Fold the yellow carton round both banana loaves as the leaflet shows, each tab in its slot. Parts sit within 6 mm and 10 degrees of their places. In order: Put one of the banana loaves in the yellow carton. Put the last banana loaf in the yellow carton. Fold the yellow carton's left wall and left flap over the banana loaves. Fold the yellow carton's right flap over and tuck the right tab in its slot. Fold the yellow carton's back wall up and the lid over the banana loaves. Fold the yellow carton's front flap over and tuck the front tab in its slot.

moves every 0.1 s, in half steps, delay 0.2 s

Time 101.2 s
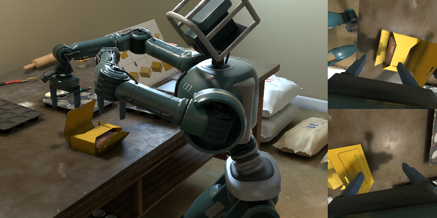C522 R407688703499600501416499554104e476628734 L457681670501600499416501554074e463623596

R489542508 L538532475497500494460e494506485
R492546507 L528538481495500493460
R494544503 L515540490495500493460
R497540501 L504542497497500494462
R501534498 L493540505
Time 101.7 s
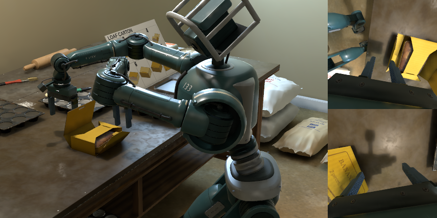C522 R405699705499600501416499554104e474634732 L465689665505600496416507554029e461626592

R504528497 L488538509
R505520496e500500500 L483528511
R506514497 L479518514
R511504492 L479506514
R516498491 L480498512
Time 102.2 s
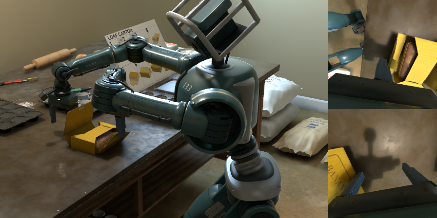C522 R405705704499600501416499554104e474635732 L462697667507600496416508554000e460632595

R519494490 L482492513
R520494488 L483494511
R518496487 L485496510
R517498489 L486498508
R511500492 L492500507
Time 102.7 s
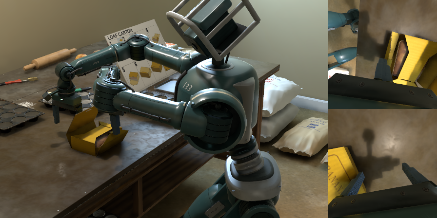C522 R410704702499600501416498554104e476634735 L457696670507600495416508554000e461632598

L496500503
hold
hold
R500506500 L497500501
R501510498 L496500503
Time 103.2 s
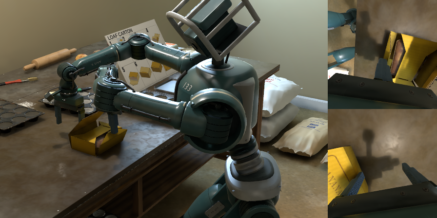C522 R411704701499600501416499554104e477634736 L456696671507600496416508554000e461633599

R503514499
R503514499 L497500501
R503514499 L497500501
R501512498 L496500503
R501512498
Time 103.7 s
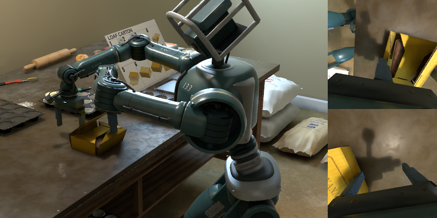C522 R412706700499600500416499554104e476635736 L455696671507600496416508554000e461633599

L496502503
hold
R500508500
hold
R500508500
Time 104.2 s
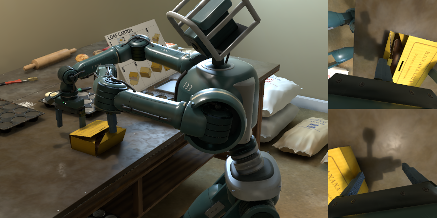C522 R412707700500600500416500554104e476635736 L455696671507600496416508554000e462633600

hold
R500508500 L497500501
R501508498 L494502503
R504508497 L489502508
L486502508
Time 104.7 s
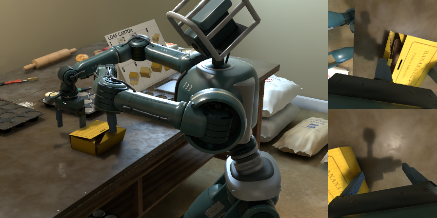C522 R412707700500600500416500554104e476635736 L455696672507600496416508554000e462633600

L485502510
R500508500 L485504510e506496515
L485504510e506498515
L485504510
L489504508
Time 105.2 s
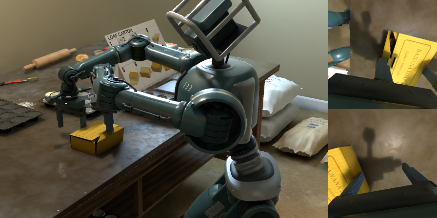C522 R413707700500600500416500554104e477635736 L451696674507600495416508554000e463633603

L494504503
hold
hold
L497504501
L496506503
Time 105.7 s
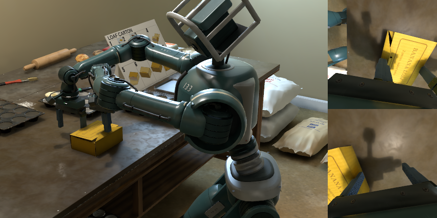C522 R413707700500600500416500554104e477635736 L450696675507600496416508554000e463634604

L496508503
R500508500 L499508502
L499508502
R501508498
L499506502
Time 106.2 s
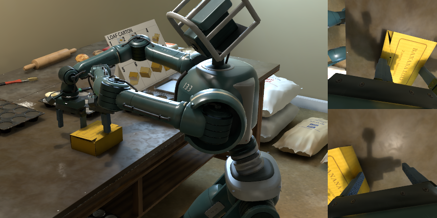C522 R413707699500600500416500554104e477635736 L449697675507600496416508554000e463635605

R503508499 L500508500
L500508500
L500508500498500499500
L499508502497500496500
L499510502497500494500
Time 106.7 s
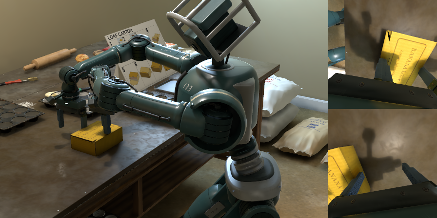C522 R414707699500600500416500554104e477635736 L449698675507600495416508554000e463635605

R500510500 L499512502497500494500
L500514500
hold
hold
L500506500502500501500
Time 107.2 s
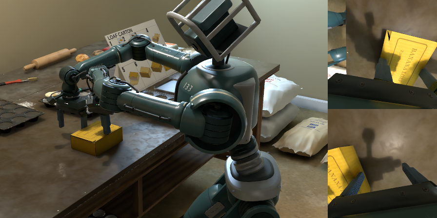C522 R414707699500600500416500554104e477635736 L449698675510599493417512554000e464636607

L499500502
L499496502503500504500
L497494501
L498494499501500503500
L497494501
hold
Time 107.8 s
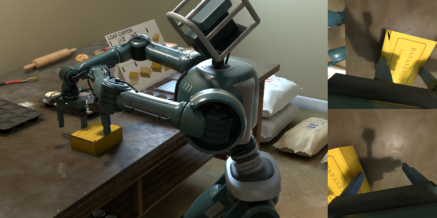C522 R414707699500600500416500554104e477635736 L449698675507600495416509554000e464635606

hold
hold
R499502502
R499498502
R496494503
R496492503
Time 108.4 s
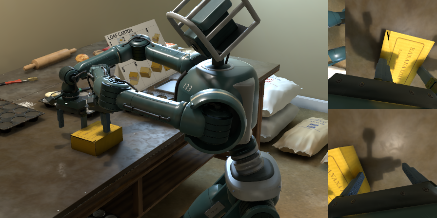C522 R414707699500600500416500554104e477635736 L449697676507600495416509554000e464635606

R495492502
R495496502
R496498503
hold
hold
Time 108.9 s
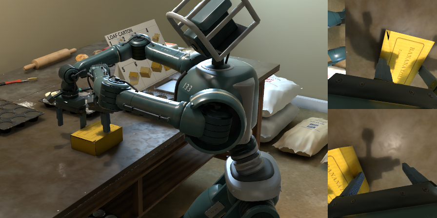C522 R413705700499600501416499554104e477634736 L449697676507600495416509554000e464635606

hold
R495492504 L501488498502500501540
R490482506 L503476499503500504540
R484464509 L505460496503500506540
R479450514 L510450494505500507540e498462478
R479434514 L511442492505500507540e500456475
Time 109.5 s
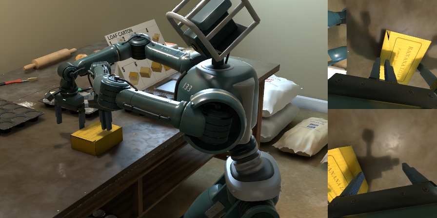C522 R411702701499600501416499554104e477633736 L449693675505600496416506554021e463632604

R483428511 L511444492505500507540e502460480
R489430508 L510452494504500505540
R494440503 L509464496502500501540
R497464501 L506480497500500500540
L501494498498500499538
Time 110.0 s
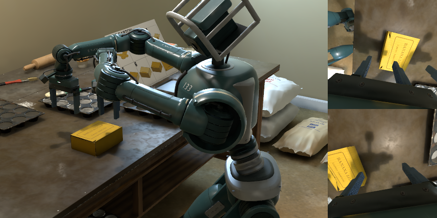C522 R407685703499600501416499554104e477627733 L452680674500600500416499554066e464623599

hold
hold
R500500500
hold
hold
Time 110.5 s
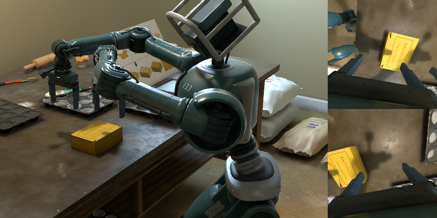C522 R407683704499600501416499554104e477626733 L452679673500600500416500554104e464623599

hold
hold
hold
hold
hold
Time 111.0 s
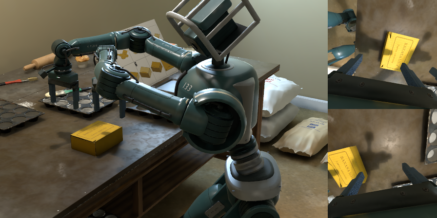C522 R407683704499600501416499554104e477626733 L452679673500600500416500554104e464623599

hold
hold
hold
hold
hold
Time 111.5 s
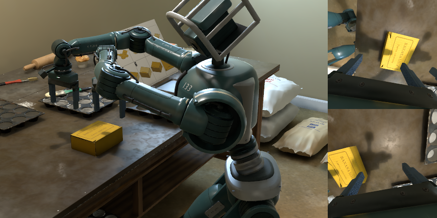C522 R407683704499600501416499554104e477626733 L452679673500600500416500554104e464623599

done
